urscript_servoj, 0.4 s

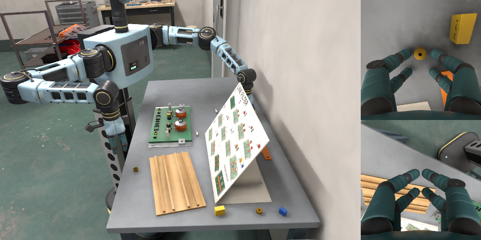R joints 87 108 -90 134 -92 87 62, 301 -400 151, 0 0 -100, -81 59 0, 3, tips 19 -9 131, 19 9 131, -19 9 131, -19 -10 131. L joints 89 23 -122 57 -71 63 42, 584 209 16, -1 0 -100, 97 23 -1, 30, tips 19 23 131, 19 -23 132, -19 -23 131, -19 23 131. Torso joints 749. Base. Camera 882 -922 713, -44 73 -53, 87 48 -6
servoj([1.5138, 1.8833, -1.5776, 2.3318, -1.5985, 1.5150, 1.0832]) # right
rq_move(249) # right
set_thumb([0.019, -0.009, 0.131]) # right
set_index([0.019, 0.009, 0.131]) # right
set_middle([-0.019, 0.009, 0.131]) # right
set_ring([-0.019, -0.010, 0.131]) # right
servoj([1.5551, 0.4015, -2.1311, 0.9882, -1.2434, 1.1021, 0.7412]) # left
rq_move(187) # left
set_thumb([0.019, 0.023, 0.131]) # left
set_index([0.019, -0.023, 0.132]) # left
set_middle([-0.019, -0.023, 0.131]) # left
set_ring([-0.019, 0.023, 0.131]) # left
set_torso([0.749])
set_base([0.000, 0.000, 0.0000])

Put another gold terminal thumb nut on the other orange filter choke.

rq_move(248) # right
set_thumb([0.019, -0.010, 0.131]) # right
set_index([0.019, 0.010, 0.131]) # right
set_ring([-0.019, -0.009, 0.131]) # right
servoj([1.5542, 0.4007, -2.1319, 0.9883, -1.2453, 1.0990, 0.7429]) # left
rq_move(224) # left
set_thumb([0.019, 0.013, 0.131]) # left
set_index([0.019, -0.017, 0.131]) # left
set_middle([-0.019, -0.012, 0.131]) # left
set_ring([-0.019, 0.012, 0.131]) # left
set_base([0.000, 0.000, -0.0002])
